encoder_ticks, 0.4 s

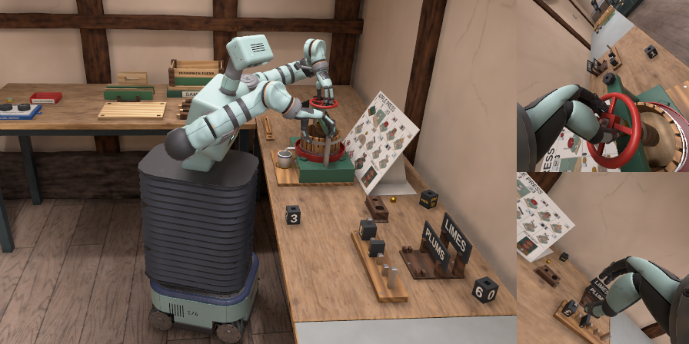R joints 137 121 -86 120 121 -70 38, 480 -360 1111, 33 8 -94, 91 25 34, 48, tips 13 9 104, 18 70 105, 3 69 105. L joints 104 65 -40 119 128 -102 61, 457 79 1066, 4 2 -100, -62 79 -1, 30, tips 13 -13 104, 18 -54 105, 4 -56 105. Torso joints 125. Base. Camera 561 -1702 1689, -17 87 -47, 98 21 3
3603,3426,1067,3418,3419,1247,2476,48,13,9,104,18,70,105,3,69,105,3235,2784,1592,3397,3503,887,2747,30,13,-13,104,18,-54,105,4,-56,105,125,0,0,2048

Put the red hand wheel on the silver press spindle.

3603,3426,1067,3418,3420,1247,2475,48,12,9,104,18,70,105,3,69,105,3255,2784,1589,3383,3520,877,2749,46,13,-5,104,18,-69,105,4,-68,105,125,0,0,2048
